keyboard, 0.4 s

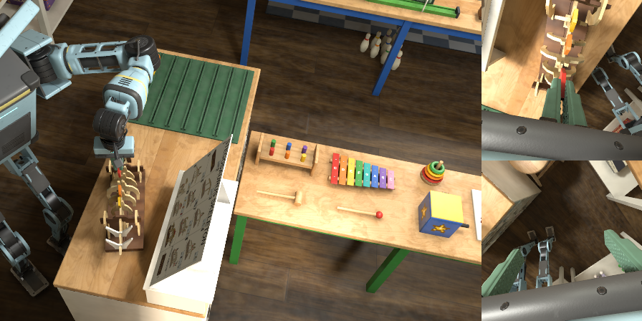R -615 1194 479, 0 100 0, -64 0 -77, 110. L -258 1281 878, 0 100 2, -100 0 -9, 5. Base. Camera 1567, 8 81 58, 100 -9 0

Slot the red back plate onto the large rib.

L> f13 s7 x5
